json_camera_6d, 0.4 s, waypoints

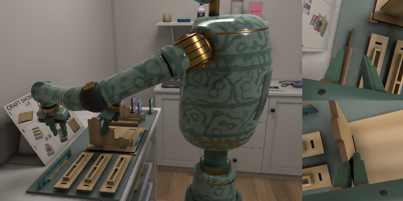R -215 142 1294, -33 88 35, 17 -31 94, 6. L -372 132 1165, 8 79 61, 99 3 -17, 32. Base. Camera 636, -2 -95 -31
{"right": {"position": [-0.215, 0.142, 1.294], "rotation": [-0.928, -0.371, 0.043, 0.167, -0.308, 0.937], "gripper": 0.006}, "left": {"position": [-0.372, 0.132, 1.165], "rotation": [0.150, -0.610, 0.778, 0.986, 0.029, -0.167], "gripper": 0.032}, "base": [0.000, 0.000, 0.000]}

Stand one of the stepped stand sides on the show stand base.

{"right": {"position": [-0.214, 0.143, 1.301], "rotation": [-0.927, -0.373, 0.042, 0.167, -0.309, 0.936], "gripper": 0.000}, "left": {"position": [-0.372, 0.132, 1.165], "rotation": [0.150, -0.610, 0.778, 0.986, 0.029, -0.167], "gripper": 0.032}, "base": [0.000, 0.000, 0.000]}
